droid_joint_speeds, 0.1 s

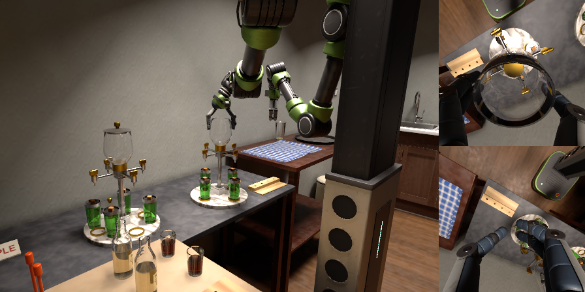R joints 19 9 125 -23 -99 -155, 475 -399 405, 0 0 -100, -58 82 0, 15, tips 0 -16 145, 12 16 147, -12 15 147. L joints -42 51 47 -40 -103 -87, 608 -166 364, -1 -1 -100, 52 85 -1, 101, tips 0 61 145, 12 -58 147, -12 -58 147. Torso joints 841. Base. Camera -383 845 608, 68 -69 -23, -71 -71 2

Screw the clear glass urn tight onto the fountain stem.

[0.00, 0.00, 0.01, 0.00, -0.01, 0.00, 0.89, 0.000, 0.000, 0.000, 0.000, 0.000, 0.000, 0.000, 0.000, 0.000, 0.01, 0.10, -0.19, 0.10, -0.11, 0.36, 0.20, 0.000, 0.000, 0.000, 0.000, 0.000, 0.000, 0.000, 0.000, 0.000, -0.001, 0.000, 0.000, 0.00]
